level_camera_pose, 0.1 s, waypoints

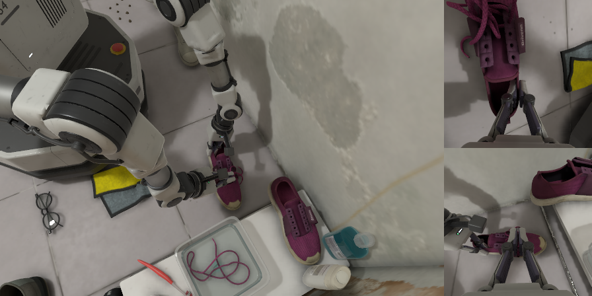R 62 778 249, 70 62 34, 31 16 -94, 2. L 13 886 378, -21 94 -26, -95 -26 -17, 4. Camera 947, 5 91 40, 100 -5 0
R515695312570562534531516406002 L503722344479594474405474483004

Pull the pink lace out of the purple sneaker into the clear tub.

R516691311570562535531518407000 L503722344478594474405474483000
